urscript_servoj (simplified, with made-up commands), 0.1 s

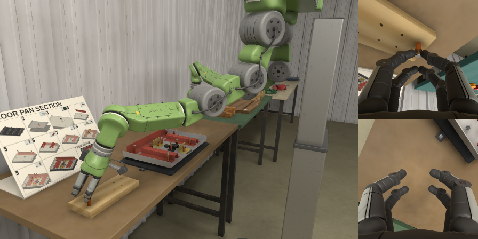R joints 0 -7 48 71 120 148 76, 494 -195 969, 0 0 -100, 72 69 -1, 43, tips 19 -30 147, 18 30 147, -18 29 146, -18 -29 146. L joints 55 16 39 35 35 -81 -97, 466 667 914, 37 20 -91, -46 89 0, 9, tips 18 12 147, 18 -13 147, -18 -6 147, -18 8 147. Torso joints 821. Base. Camera -124 1178 1352, 45 -85 -27, -88 -47 2
right: servoj([-0.0039, -0.1239, 0.8424, 1.2464, 2.0878, 2.5848, 1.3332])
right: rq_move(168)
right: set_thumb([0.019, -0.030, 0.147])
right: set_index([0.018, 0.030, 0.147])
right: set_middle([-0.018, 0.029, 0.146])
right: set_ring([-0.018, -0.029, 0.146])
left: servoj([0.9657, 0.2805, 0.6780, 0.6152, 0.6159, -1.4069, -1.6967])
left: rq_move(237)
left: set_thumb([0.018, 0.012, 0.147])
left: set_index([0.018, -0.013, 0.147])
left: set_middle([-0.018, -0.006, 0.147])
left: set_ring([-0.018, 0.008, 0.147])
set_torso([0.821])
set_base([0.000, 0.000, 0.0000])

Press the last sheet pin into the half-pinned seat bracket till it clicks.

right: set_thumb([0.019, -0.029, 0.147])
right: set_ring([-0.018, -0.028, 0.146])
left: servoj([0.9659, 0.2813, 0.6763, 0.6145, 0.6157, -1.4049, -1.6980])
left: rq_move(255)
left: set_thumb([0.018, 0.007, 0.145])
left: set_index([0.018, -0.007, 0.145])
left: set_middle([-0.018, 0.000, 0.144])
left: set_ring([-0.018, 0.005, 0.145])
set_base([0.000, 0.000, -0.0004])
